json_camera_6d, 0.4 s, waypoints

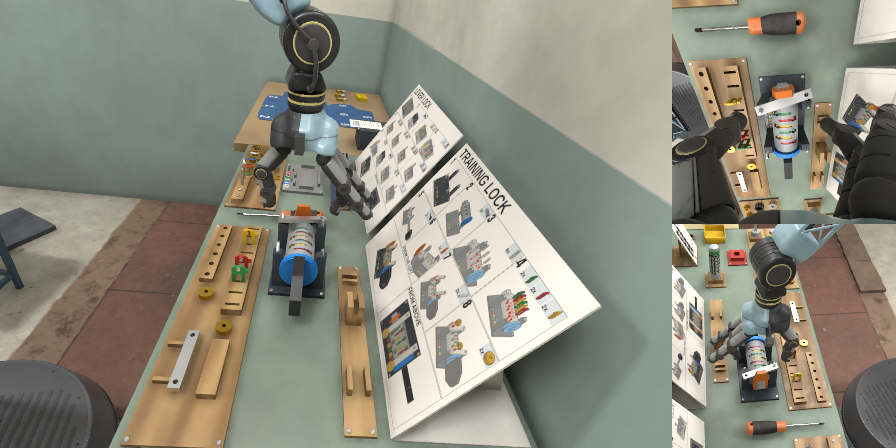R -62 -44 704, -8 82 57, 99 11 -3, 102, tips 0 -63 176, 30 120 161, 0 62 178, -30 119 162. Camera 487, 12 -83 -54
{"arm": {"position": [-0.062, -0.044, 0.704], "rotation": [0.087, -0.559, 0.824, 0.993, 0.115, -0.028], "gripper": 0.102, "thumb": [0.000, -0.063, 0.176], "index": [0.030, 0.120, 0.161], "middle": [0.000, 0.062, 0.178], "ring": [-0.030, 0.119, 0.162]}}

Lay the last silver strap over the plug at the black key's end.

{"arm": {"position": [-0.106, 0.007, 0.636], "rotation": [0.482, -0.443, 0.756, 0.872, 0.329, -0.363], "gripper": 0.103, "thumb": [0.000, -0.064, 0.176], "index": [0.030, 0.125, 0.157], "middle": [0.000, 0.063, 0.178], "ring": [-0.030, 0.125, 0.156]}}
